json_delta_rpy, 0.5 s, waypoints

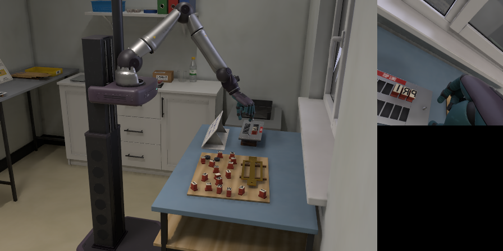R 593 136 149, 0 0 -100, 97 -25 0, 21, tips 15 22 124, 15 72 125, 7 43 74, -10 40 65, -21 39 59. Base. Camera 750 -1660 750, -22 91 -34, 97 24 1

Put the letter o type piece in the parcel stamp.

{"arm": {"position": {"x": -109.0, "y": -184.7, "z": -10.5}, "rotation": {"roll": 0.0, "pitch": 0.4, "yaw": -38.3}, "thumb": {"thumb_x": 0.1, "thumb_y": -0.4, "thumb_z": 0.0}, "index": {"index_x": 0.0, "index_y": -0.1, "index_z": 0.0}, "middle": {"middle_x": 0.0, "middle_y": 0.6, "middle_z": -0.5}, "ring": {"ring_x": 0.0, "ring_y": -0.1, "ring_z": 0.7}, "little": {"little_x": 0.3, "little_y": 0.0, "little_z": 0.1}}, "base": {"forward": 0.0, "left": 0.1, "turn_left": 0.0}}
